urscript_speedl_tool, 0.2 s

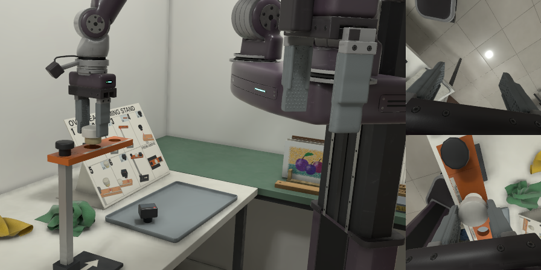R -231 221 946, 0 100 -1, -85 0 53, 46. L 123 76 459, 0 100 1, 26 1 -96, 94. Base. Camera 1333, 1 23 97, 100 -4 0

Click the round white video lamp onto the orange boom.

speedl(in_tool([0.005, -0.001, 0.030, 0.00, 0.00, 0.00]), a=5) # right
rq_move(158) # right
speedl(in_tool([0.002, 0.000, -0.001, 0.00, 0.00, 0.00]), a=5) # left
rq_move(0) # left
set_base([0.000, 0.000, 0.00])
